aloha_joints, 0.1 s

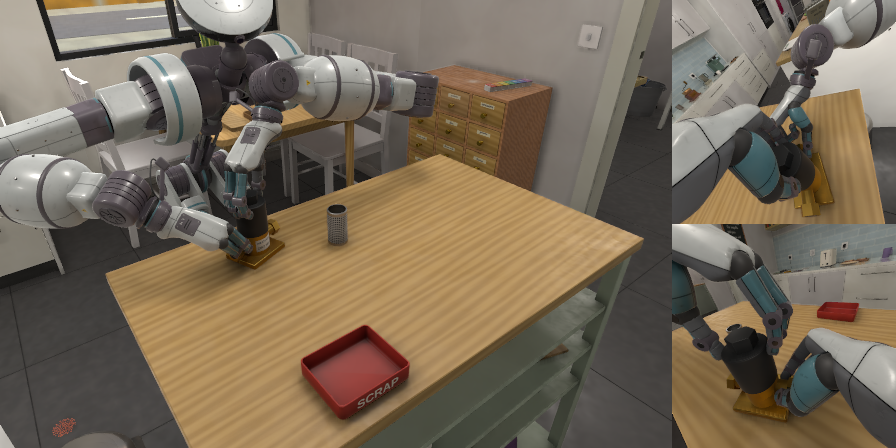R joints -8 84 40 127 107 -41 26, 568 -296 896, -13 63 -76, 98 20 -1, 4, tips 21 42 152, 24 79 155, 9 54 79. L joints 125 14 -75 114 73 -74 38, 561 -245 984, -1 0 -100, -45 89 0, 59, tips 25 -19 153, 29 -100 154, 6 -98 154. Torso joints 290. Camera 1338 -715 1463, -63 58 -52, 69 72 -3
[2.177, 0.248, -1.312, 1.986, 1.281, -1.288, 0.659, 0.50, 0.025, -0.019, 0.153, 0.029, -0.100, 0.154, 0.006, -0.098, 0.154, -0.135, 1.472, 0.693, 2.224, 1.865, -0.715, 0.452, 0.04, 0.021, 0.042, 0.152, 0.024, 0.079, 0.155, 0.009, 0.054, 0.079, 0.290]

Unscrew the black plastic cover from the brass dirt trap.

[2.230, 0.202, -1.361, 2.030, 1.128, -1.461, 1.117, 0.37, 0.025, -0.058, 0.143, 0.029, -0.071, 0.149, 0.006, -0.083, 0.150, -0.137, 1.471, 0.692, 2.223, 1.866, -0.717, 0.448, 0.00, 0.026, 0.077, 0.137, 0.030, 0.043, 0.139, 0.009, 0.055, 0.078, 0.292]
